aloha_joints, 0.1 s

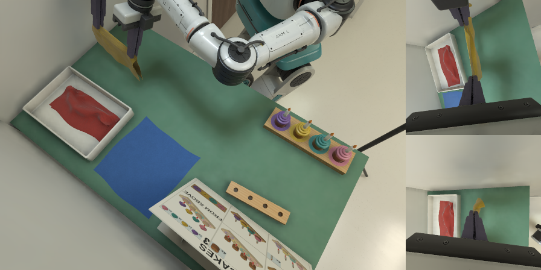R joints 100 22 -90 74 -99 82 -61, 634 -108 956, 38 2 -92, -84 -40 -36, 2. L joints 94 17 -79 88 71 -96 2, 560 45 953, 38 3 -93, -84 -40 -36, 2. Torso joints 282. Base. Camera 546 617 1590, -14 -34 -93, -93 36 0
[1.634, 0.288, -1.384, 1.529, 1.246, -1.671, 0.038, 0.02, 1.746, 0.385, -1.564, 1.297, -1.730, 1.428, -1.062, 0.02, 0.282, 0.000, 0.000, 0.000]

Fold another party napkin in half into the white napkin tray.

[1.648, 0.285, -1.378, 1.523, 1.247, -1.681, 0.028, 0.04, 1.754, 0.392, -1.556, 1.302, -1.727, 1.428, -1.065, 0.04, 0.282, 0.000, 0.000, 0.000]
